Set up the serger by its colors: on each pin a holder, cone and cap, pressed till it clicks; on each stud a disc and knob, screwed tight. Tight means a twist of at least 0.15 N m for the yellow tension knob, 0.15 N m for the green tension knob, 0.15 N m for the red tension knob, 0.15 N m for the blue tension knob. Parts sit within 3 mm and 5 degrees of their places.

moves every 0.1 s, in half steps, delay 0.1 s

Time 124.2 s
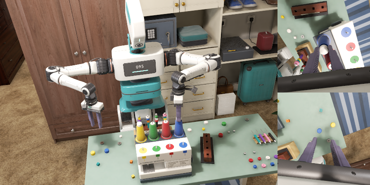C532 R416764574500600500409500541044e355690617 L539745552499600500484499401029e597685601

hold
L503524501
hold
hold
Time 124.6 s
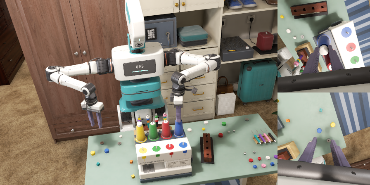C532 R416764574500600500409500541044e355690617 L539746552499600500484500401029e597685601

L503510501
L503498501
L503496501
hold
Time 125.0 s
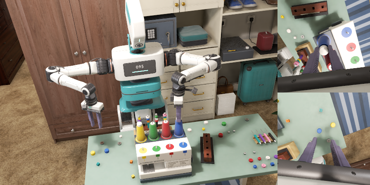C532 R416764573500600500409500541044e355690617 L540745552499600501484500401029e597685601

hold
hold
L500488500
L501478502
